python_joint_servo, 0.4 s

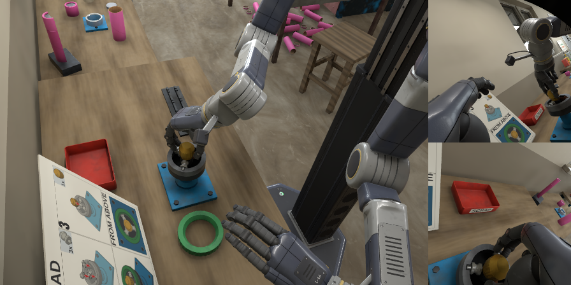R joints -20 25 -38 81 -22 -109 98, 429 -7 137, 1 1 -100, 65 -76 0, 42, tips 15 18 124, 24 75 125, 6 75 125, -10 41 66, -21 39 60. L joints 41 12 17 75 80 -115 -87, 388 281 205, 32 -69 -65, -44 51 -74, 96, tips 15 26 114, 21 -121 115, 4 -121 116, -13 -121 112, -29 -118 92. Torso joints 728. Base. Camera 578 496 761, -26 -61 -75, -94 33 6
right.servo_j([-0.343, 0.439, -0.668, 1.415, -0.381, -1.896, 1.717])
right.gripper.move(0.042)
right.move_thumb(0.015, 0.018, 0.124)
right.move_index(0.024, 0.075, 0.125)
right.move_middle(0.006, 0.075, 0.125)
right.move_ring(-0.010, 0.041, 0.066)
right.move_little(-0.021, 0.039, 0.060)
left.servo_j([0.708, 0.217, 0.289, 1.312, 1.401, -2.007, -1.524])
left.gripper.move(0.096)
left.move_thumb(0.015, 0.026, 0.114)
left.move_index(0.021, -0.121, 0.115)
left.move_middle(0.004, -0.121, 0.116)
left.move_ring(-0.013, -0.121, 0.112)
left.move_little(-0.029, -0.118, 0.092)
torso.move(0.728)
base.move(0.000, 0.000, 0.000)

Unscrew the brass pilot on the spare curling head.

right.servo_j([-0.572, 0.514, -0.372, 1.254, -0.437, -2.009, 1.907])
left.servo_j([0.710, 0.217, 0.290, 1.309, 1.401, -2.008, -1.527])
left.move_thumb(0.015, 0.027, 0.114)
left.move_index(0.022, -0.121, 0.115)
